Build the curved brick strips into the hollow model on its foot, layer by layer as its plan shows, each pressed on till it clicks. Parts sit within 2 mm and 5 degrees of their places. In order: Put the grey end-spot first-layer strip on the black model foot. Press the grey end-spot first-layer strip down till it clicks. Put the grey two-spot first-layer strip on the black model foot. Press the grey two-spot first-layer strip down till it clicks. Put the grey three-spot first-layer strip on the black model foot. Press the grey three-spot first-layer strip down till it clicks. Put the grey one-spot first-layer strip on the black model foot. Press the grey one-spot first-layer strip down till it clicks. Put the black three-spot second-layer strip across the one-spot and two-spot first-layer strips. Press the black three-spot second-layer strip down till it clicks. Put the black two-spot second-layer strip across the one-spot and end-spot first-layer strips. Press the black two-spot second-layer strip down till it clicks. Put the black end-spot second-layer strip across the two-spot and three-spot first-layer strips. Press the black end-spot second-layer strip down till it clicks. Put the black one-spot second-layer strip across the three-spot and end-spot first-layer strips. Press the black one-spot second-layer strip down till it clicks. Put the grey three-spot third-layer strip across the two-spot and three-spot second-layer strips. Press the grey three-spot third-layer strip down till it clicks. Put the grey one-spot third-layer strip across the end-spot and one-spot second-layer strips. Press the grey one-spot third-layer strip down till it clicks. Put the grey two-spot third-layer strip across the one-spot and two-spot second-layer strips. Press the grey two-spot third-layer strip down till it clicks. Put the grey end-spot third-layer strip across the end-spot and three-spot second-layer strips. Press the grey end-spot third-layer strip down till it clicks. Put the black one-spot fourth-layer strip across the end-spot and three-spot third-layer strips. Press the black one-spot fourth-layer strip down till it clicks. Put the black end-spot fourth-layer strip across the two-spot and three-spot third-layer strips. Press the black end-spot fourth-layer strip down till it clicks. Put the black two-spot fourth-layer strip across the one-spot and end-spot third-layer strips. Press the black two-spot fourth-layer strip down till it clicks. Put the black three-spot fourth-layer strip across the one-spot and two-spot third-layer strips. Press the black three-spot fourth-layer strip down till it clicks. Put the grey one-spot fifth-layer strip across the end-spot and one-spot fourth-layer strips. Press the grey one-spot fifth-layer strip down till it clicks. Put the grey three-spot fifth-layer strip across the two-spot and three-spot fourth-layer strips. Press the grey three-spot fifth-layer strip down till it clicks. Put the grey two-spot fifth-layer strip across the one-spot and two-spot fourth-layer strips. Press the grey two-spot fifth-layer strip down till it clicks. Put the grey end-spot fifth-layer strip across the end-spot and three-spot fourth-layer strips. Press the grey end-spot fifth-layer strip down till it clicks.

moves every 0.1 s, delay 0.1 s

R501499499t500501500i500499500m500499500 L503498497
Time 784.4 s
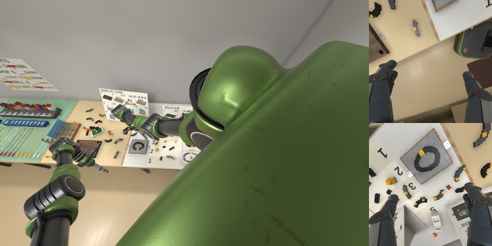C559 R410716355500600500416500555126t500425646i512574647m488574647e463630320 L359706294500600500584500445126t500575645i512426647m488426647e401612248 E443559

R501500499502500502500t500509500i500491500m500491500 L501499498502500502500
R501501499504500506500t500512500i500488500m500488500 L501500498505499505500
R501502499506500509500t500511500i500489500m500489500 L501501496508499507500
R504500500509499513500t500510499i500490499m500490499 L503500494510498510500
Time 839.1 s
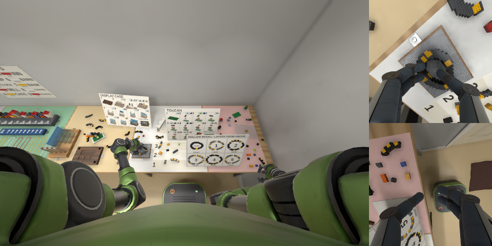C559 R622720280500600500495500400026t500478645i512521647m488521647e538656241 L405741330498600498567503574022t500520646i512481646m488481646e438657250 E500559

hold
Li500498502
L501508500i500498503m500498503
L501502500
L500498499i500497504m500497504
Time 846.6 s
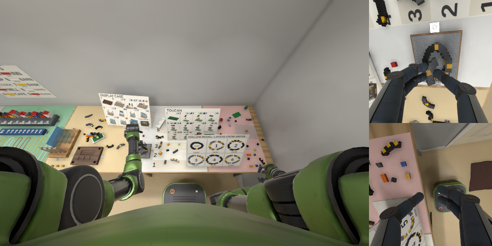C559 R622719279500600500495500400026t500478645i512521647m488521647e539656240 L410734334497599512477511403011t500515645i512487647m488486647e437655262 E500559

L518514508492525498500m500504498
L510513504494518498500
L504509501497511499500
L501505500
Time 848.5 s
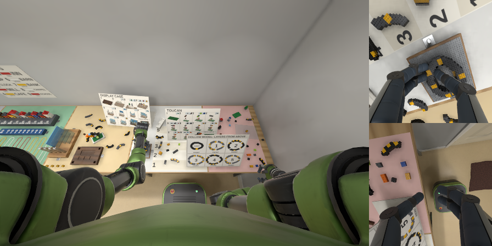C559 R622719279500600500495500400026t500478645i512521647m488521647e539656240 L416743336501600502449502414011t500515645i512487647m488487646e437653272 E500559

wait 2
Lt500498499i500502499m500502499
Lt500501500i500501500m500501500
Lt500502500i500498500m500498500
Lt500503500i500497500m500497500
Lt500504500i500495500m500496500
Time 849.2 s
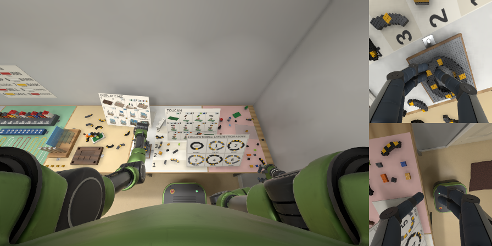C559 R622719279500600500495500400026t500478645i512521647m488521647e539656240 L416743336501600502449502414013t500516646i512486647m488486646e437653272 E500559

Lt500503500
hold
hold
L500498499m500499500
L500496499
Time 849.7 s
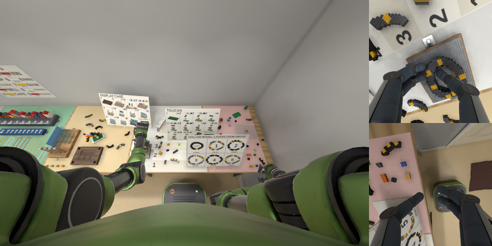C559 R622719279500600500495500400026t500478645i512521647m488521647e539656240 L416743336501600502449502414021t500520646i512482647m488483646e437653272 E500559

L500494499
L499491499
L499491498
L498493496
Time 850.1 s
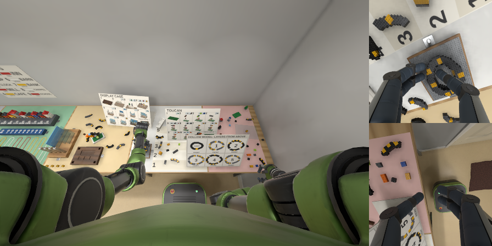C559 R622719279500600500495500400026t500478645i512521647m488521647e539656240 L416741336501600502449502414021t500520646i512482647m488482646e437653271 E500559

L498496496
L498498497
hold
hold
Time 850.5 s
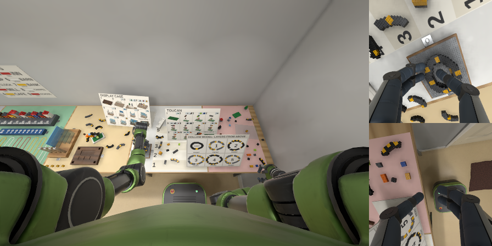C559 R622719279500600500495500400026t500478645i512521647m488521647e539656240 L416740336501600502449502414021t500520646i512482647m488482646e438653270 E500559

hold
L496499494
L493499490
L492500488
L493502490
L496504494
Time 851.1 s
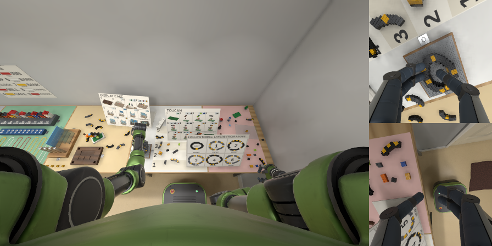C559 R622719279500600500495500400026t500478645i512521647m488521647e538656240 L414740333501600502449502414021t500520646i512482647m488482646e437654267 E500559

L498507497
L499509499
L499511499
L499514498
